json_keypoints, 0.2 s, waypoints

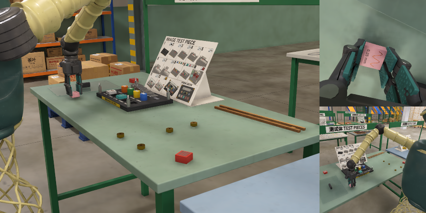R 629 237 38, 0 1 -100, 96 -28 0, 37. Base. Camera -512 -1258 466, 74 62 -27, 64 -77 -3
{"arm": {"points": [628.8, 236.0, 157.6, 601.2, 244.8, 37.7, 655.9, 228.7, 37.5]}, "base": [0.0, 0.0, 0.000]}

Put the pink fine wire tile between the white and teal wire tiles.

{"arm": {"points": [629.3, 236.3, 182.6, 605.9, 243.5, 62.7, 651.2, 229.9, 62.4]}, "base": [-0.1, 0.0, 0.000]}
